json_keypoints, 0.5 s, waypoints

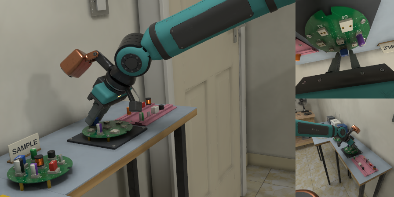R 730 69 45, 65 -5 -76, 8 100 0, 28. Camera 151 875 342, 44 -86 -25, -89 -44 -7
{"arm": {"points": [652.7, 75.3, 136.5, 728.3, 45.2, 45.2, 732.2, 92.6, 45.2]}}

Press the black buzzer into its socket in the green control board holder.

{"arm": {"points": [648.8, 38.9, 183.5, 721.4, 21.7, 86.6, 716.9, 69.1, 86.5]}}
